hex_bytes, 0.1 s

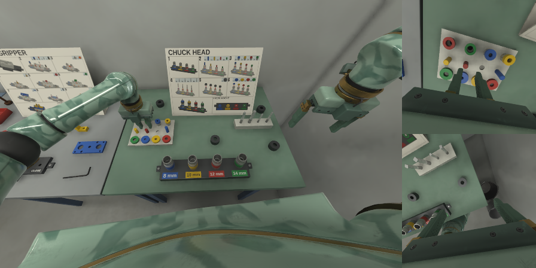R 341 326 244, 1 100 0, 99 -1 -16, 110. L -245 475 354, -1 100 0, 100 1 7, 29. Base. Camera 543, 0 84 55, 100 0 0

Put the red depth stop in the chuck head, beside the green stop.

8008008008008008000008117DE81B800800800BD1800800800
